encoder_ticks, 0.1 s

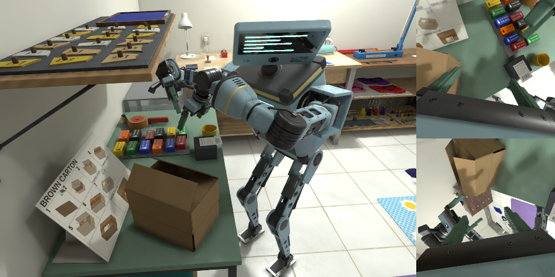R joints 97 69 -48 117 -56 64 71, 456 -201 328, 18 83 -53, -33 -46 -83, 80. L joints 127 17 -74 96 -83 80 10, 483 -56 319, 15 -44 -88, -95 -32 0, 110. Torso joints 408. Base. Camera 970 760 802, -49 -70 -51, -81 59 -4
3149,2828,1504,3374,1407,2775,2853,80,3489,2241,1205,3139,1104,2958,2166,110,408,0,0,2048

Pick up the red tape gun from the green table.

3149,2828,1504,3374,1407,2774,2854,80,3489,2241,1205,3139,1104,2958,2166,110,408,-7,-25,2065
